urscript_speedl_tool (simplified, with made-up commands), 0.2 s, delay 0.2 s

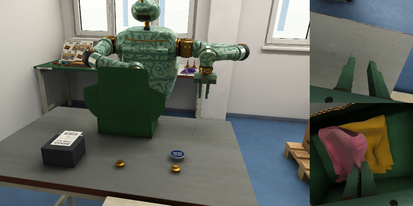R -112 430 1032, -13 99 3, 97 14 -18, 3. L 257 362 1118, 0 100 1, 98 0 -18, 22. Base. Camera 1296, 1 34 94, 100 -2 0

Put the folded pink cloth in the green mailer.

right: speedl(in_tool([0.004, 0.102, 0.066, 0.05, -0.03, 0.01]), a=5)
right: rq_move(242)
left: speedl(in_tool([0.000, 0.000, 0.000, 0.00, 0.00, 0.00]), a=5)
left: rq_move(203)
set_base([0.000, 0.000, 0.00])
